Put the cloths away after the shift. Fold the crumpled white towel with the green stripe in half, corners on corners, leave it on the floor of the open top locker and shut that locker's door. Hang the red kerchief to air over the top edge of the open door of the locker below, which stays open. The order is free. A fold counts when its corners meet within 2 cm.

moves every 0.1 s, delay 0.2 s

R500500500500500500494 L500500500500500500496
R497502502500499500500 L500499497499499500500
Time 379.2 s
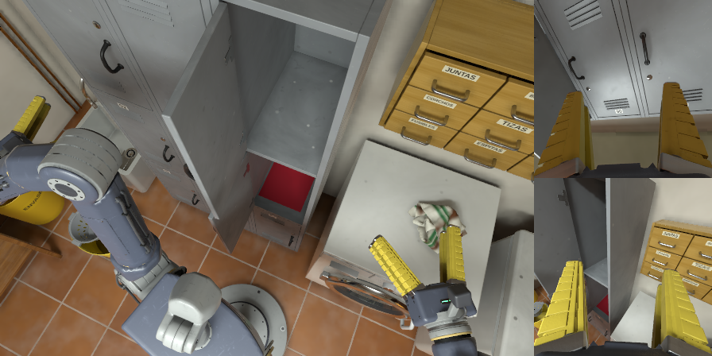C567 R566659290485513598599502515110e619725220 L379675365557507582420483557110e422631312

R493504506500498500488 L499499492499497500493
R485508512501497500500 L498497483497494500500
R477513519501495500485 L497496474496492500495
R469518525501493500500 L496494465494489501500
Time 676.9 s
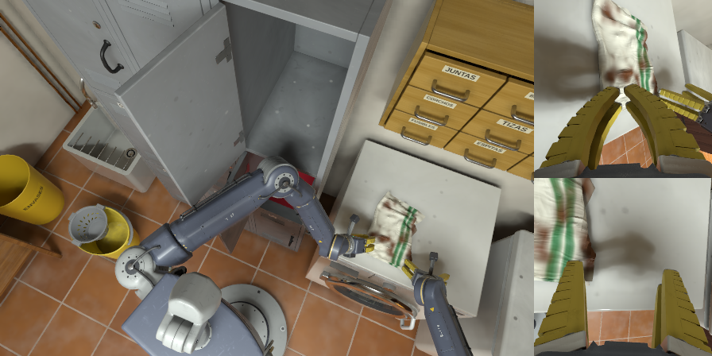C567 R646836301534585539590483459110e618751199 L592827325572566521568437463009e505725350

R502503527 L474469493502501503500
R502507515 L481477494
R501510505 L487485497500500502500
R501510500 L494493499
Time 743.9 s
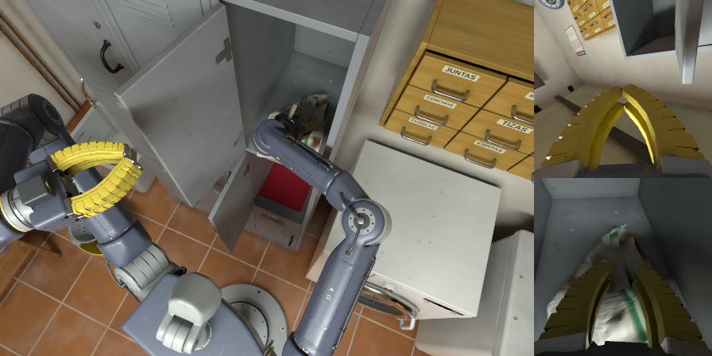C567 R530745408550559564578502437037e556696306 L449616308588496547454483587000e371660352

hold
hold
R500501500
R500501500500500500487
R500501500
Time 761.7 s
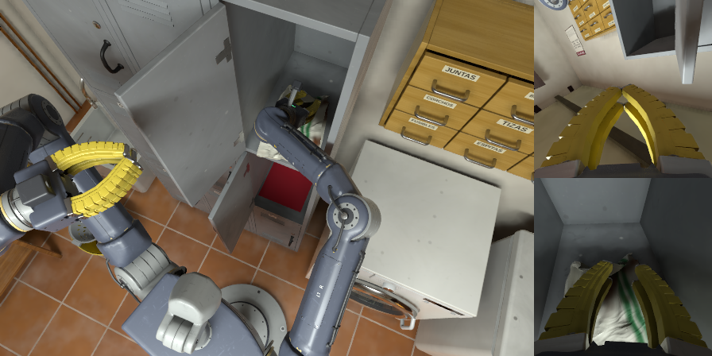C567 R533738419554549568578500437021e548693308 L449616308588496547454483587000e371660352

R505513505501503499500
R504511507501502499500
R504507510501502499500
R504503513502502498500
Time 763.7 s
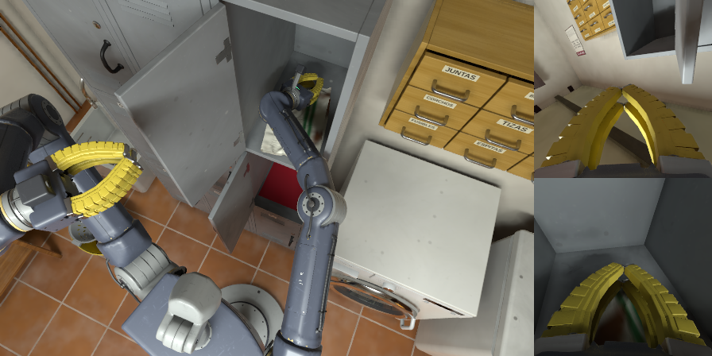C567 R540736439562537569574500433000e534706318 L449616308588496547454483587000e371660352

R491487459492498507540e525462477
R494491469494499506540
R495496484496499503532
hold
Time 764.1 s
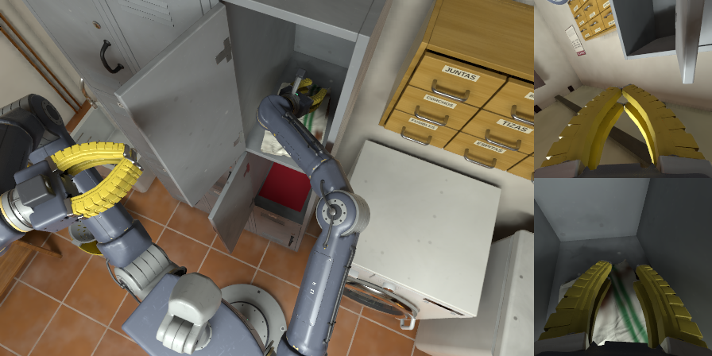C567 R536730424557548567576500435051e544692309 L449616308588496546454483587000e371660352

hold
hold
hold
hold
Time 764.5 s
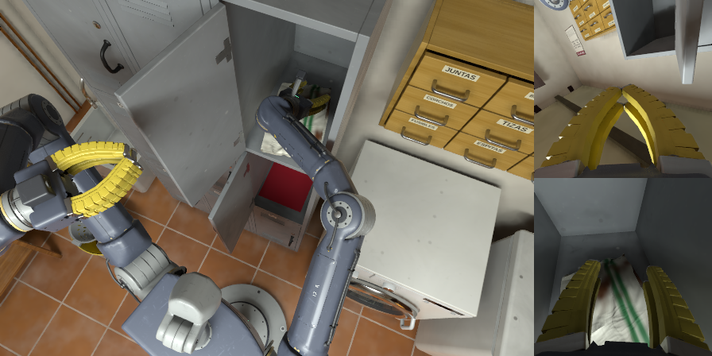C567 R535730422556550566577500436071e545691309 L449616308588496547454483587000e371660352

R497502495499499501508
R494505489498496502517
R490507481496493502500
R486510474495490503525
R482512469494488504500
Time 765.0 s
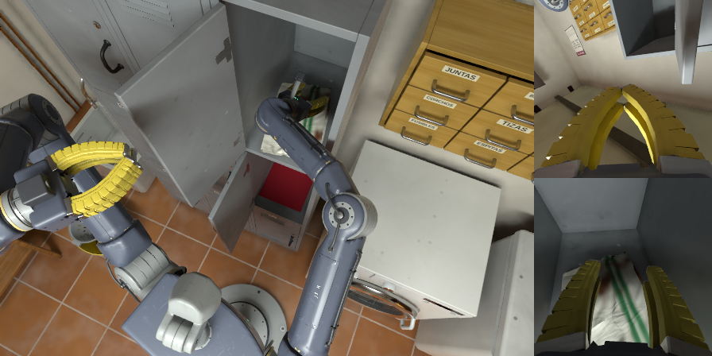C567 R534731419553552568579500438072e549689306 L449616308588496546454483587000e371660352

R482513467494488504512
R482514468494488503500
R482514471494489503500
R487515478495492503500
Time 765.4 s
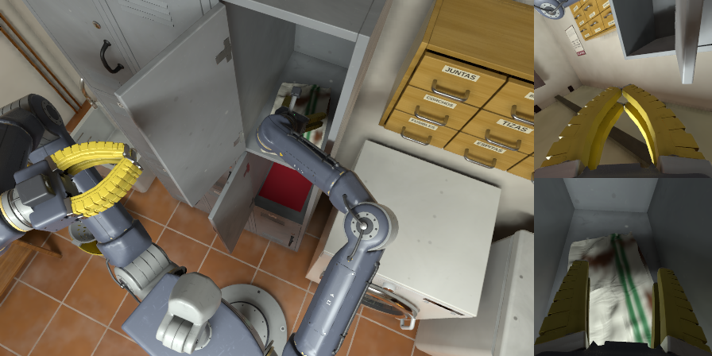C567 R526736406539559571588500452101e560687299 L449616308588496546454483587000e371660352

R492515485497495502500
R496516492
R497514496
R499511498
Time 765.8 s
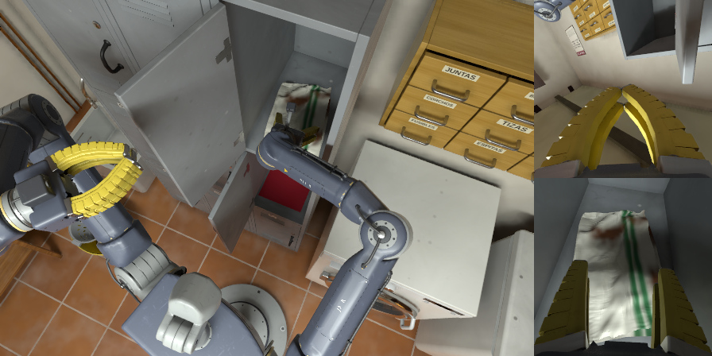C567 R521742398529564571592500462101e565689297 L449616308588496546454483587000e371660352

R500508499
R500504500
hold
hold
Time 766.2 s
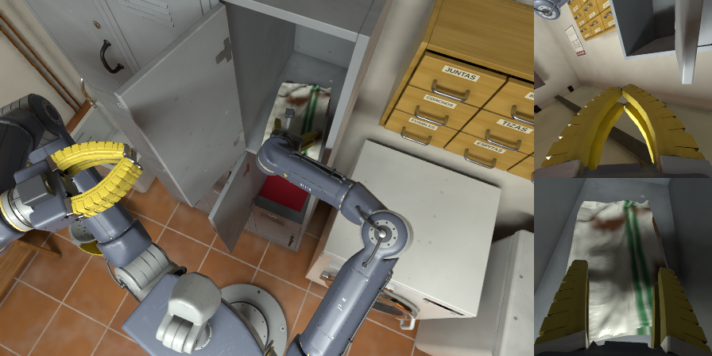C567 R521746397529564571592500462101e565690298 L449616308588496547454483587000e371660352

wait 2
R500501500
R500503500
R500504500
R500504500
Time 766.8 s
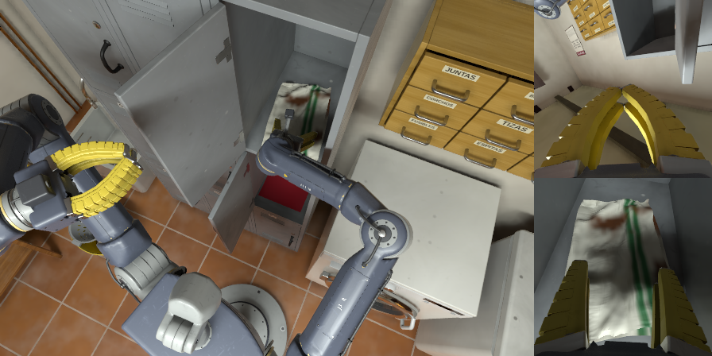C567 R521747397529564571592500462101e565691298 L449616308588496547454483587000e371660352

hold
R500504499
R499504496
R497503493
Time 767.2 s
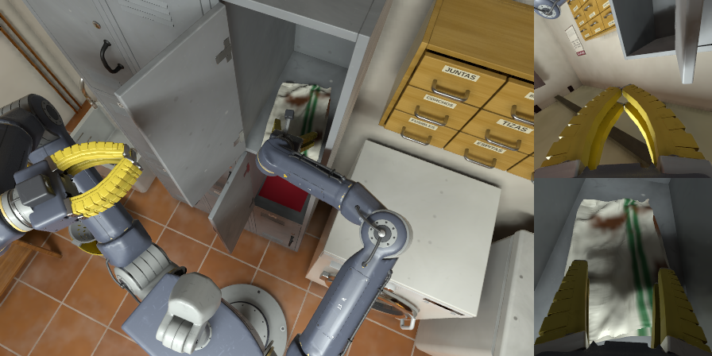C567 R521747397529564571592500462101e565691298 L449616308588496547454483587000e371660352

R495503490
R495503489
R495503488
R495503488
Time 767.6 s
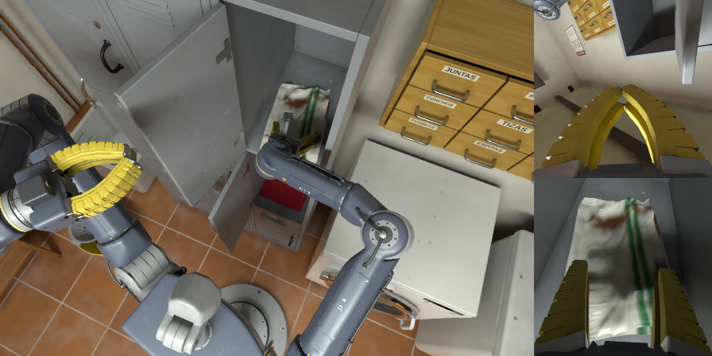C567 R519747394529564571593500462101e566689297 L449616308588496547454483587000e371660352

R495503489
R496503491
R498503494
hold
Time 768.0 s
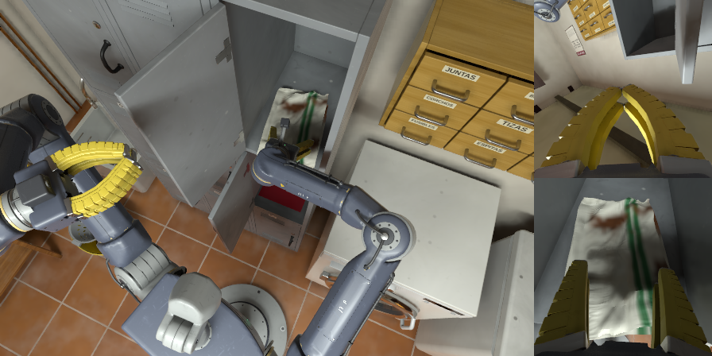C567 R517747389529564571593500462101e566688296 L449616308588496546454483587000e371660352

hold
hold
R500499500
R501495500499500501490
R502488502500501500500
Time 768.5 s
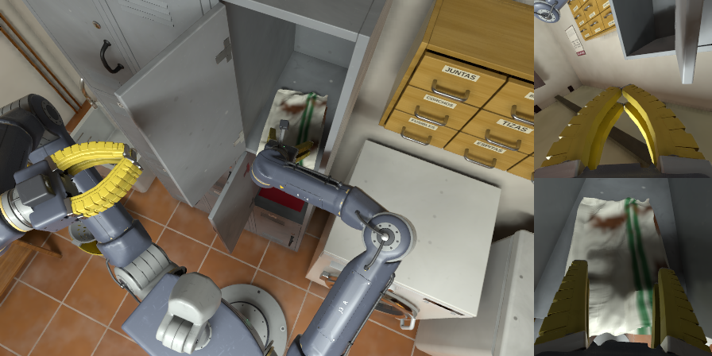C567 R517747389529564571592500462101e566687296 L449616308588496547454483587000e371660352

R504483505501502500481
R507483513502504499500
R513487521503506498470
R518491528505509496500
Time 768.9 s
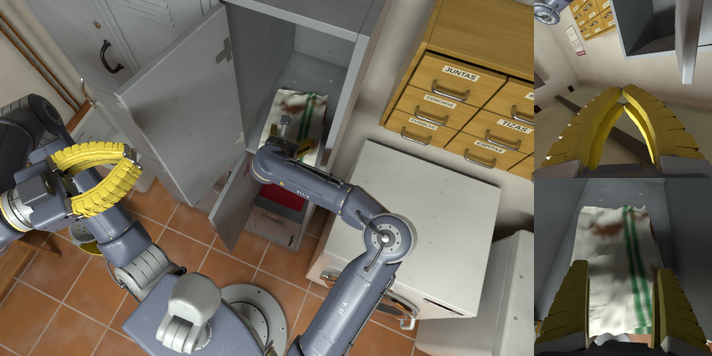C567 R519741391531563571591500459090e564685295 L449616308588496547454483587000e371660352

R521494531506511496480
R522494533506511496500
R522494534506511496482
R522495534506511496500
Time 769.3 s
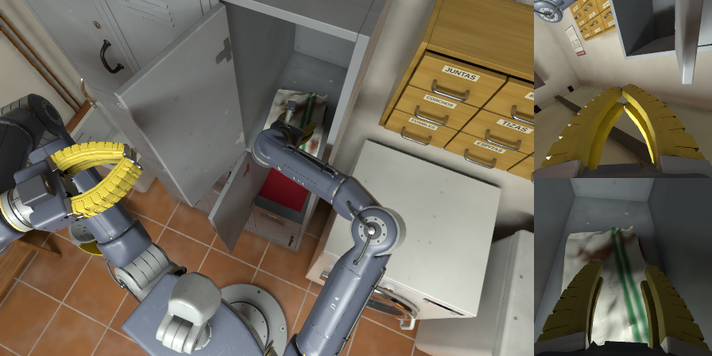C567 R527738404545556569585499447059e557686300 L449616308588496547454483587000e371660352

R521495534506511495488
R521495532506511496500
R519495530506510496500
R515497523505508497500
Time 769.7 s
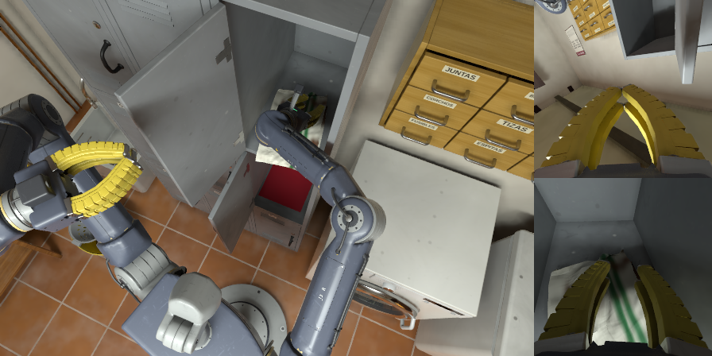C567 R536735418558548565575499434042e548691308 L449616308588496547454483587000e371660352

R510499515503505497500
R505498507
hold
R500500500501500500500
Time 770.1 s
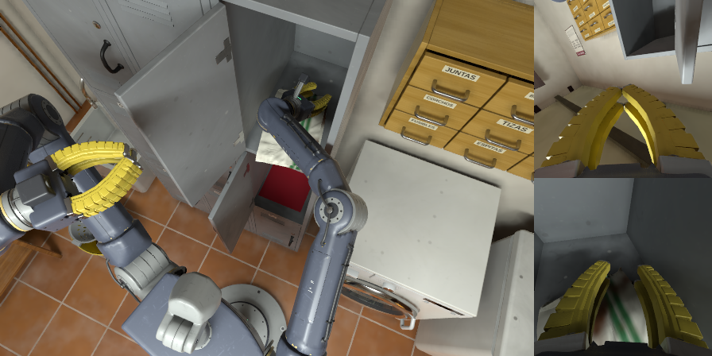C567 R541734425565543562569499428042e541696312 L449616308588496547454483587000e371660352

hold
hold
R502502503500502500495
R504504506501504499494
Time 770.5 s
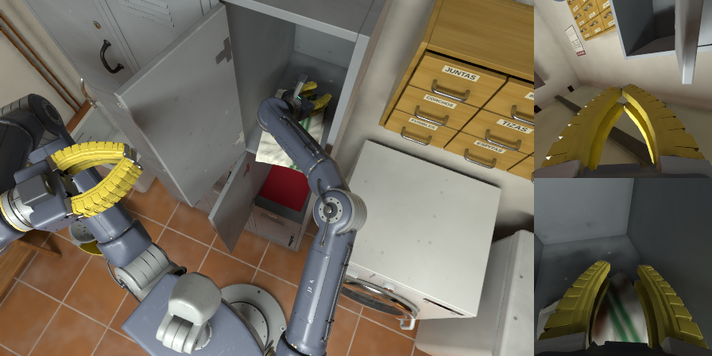C567 R541734425565543563569500428042e541696312 L449616308588496547454483587000e371660352

R506507510502505498500
R507509512502506498500
R509510514502506497500
R510511516502505497500
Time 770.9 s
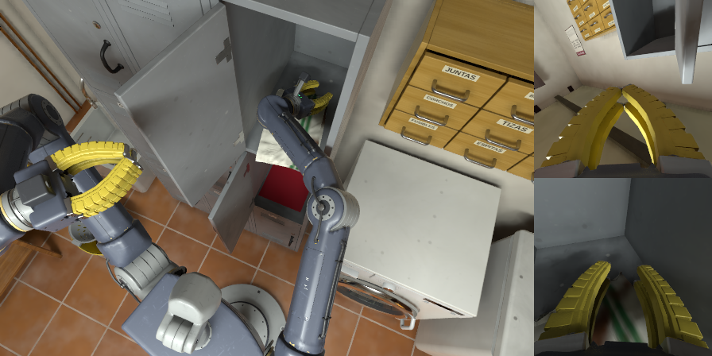C567 R544737429570541558564500423038e536701316 L449616308588496547454483587000e371660352

R509510514502503498500
R507511511502502499500
R504511507
R503511504
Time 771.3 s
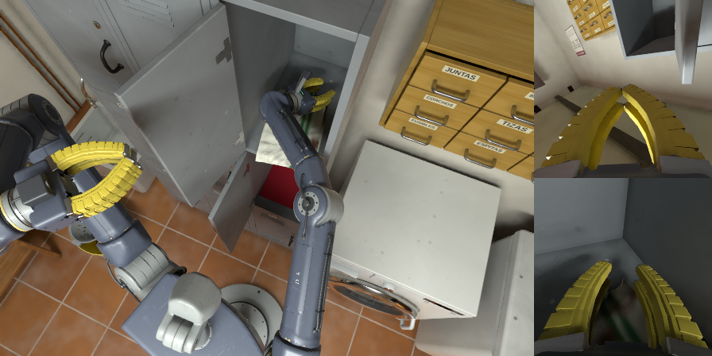C567 R547741434574537555560500420038e530710320 L449616308588496547454483587000e371660352

R502509502501500500500
R501507501
hold
hold
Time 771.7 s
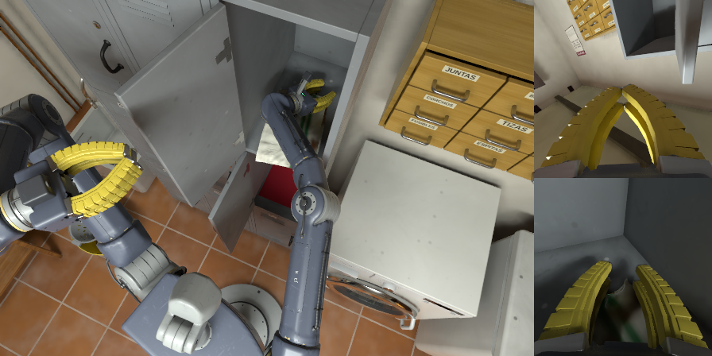C567 R548745436575537555559501419038e530713321 L449616308588496547454483587000e371660352

hold
R500498500
R499496499
R496496497
R493498494500500500486
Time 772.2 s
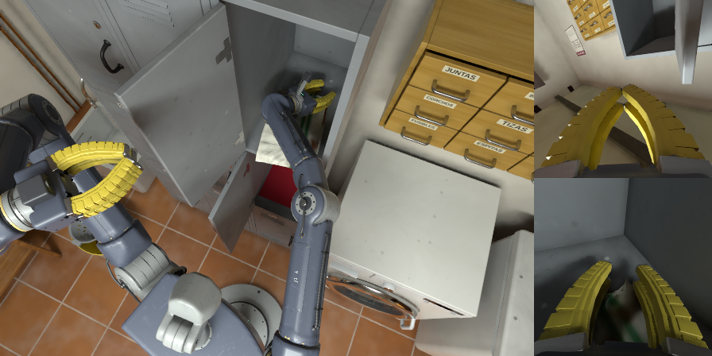C567 R548745435575537555559501419038e530712321 L449616308588496547454483587000e371660352

R494500496
R498502498
hold
hold
